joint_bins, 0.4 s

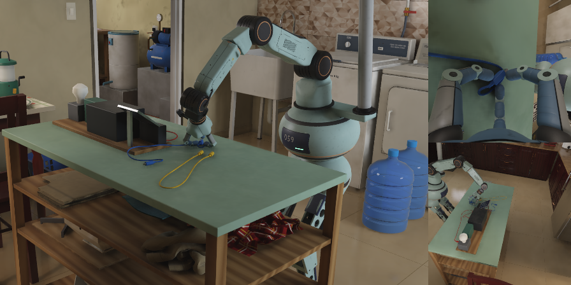R joints -1 53 74 155 -79 34, 460 -96 11, -49 -43 -76, -85 42 32, 25, tips 0 -20 132, 18 10 132, -18 10 132. Torso joints 255. Base. Camera 1652 1353 565, -63 -73 -28, -76 65 3

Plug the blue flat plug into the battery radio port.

128 126 128 128 126 127 21 128 132 126 124 126 126 133 125 126 128 128 128 128
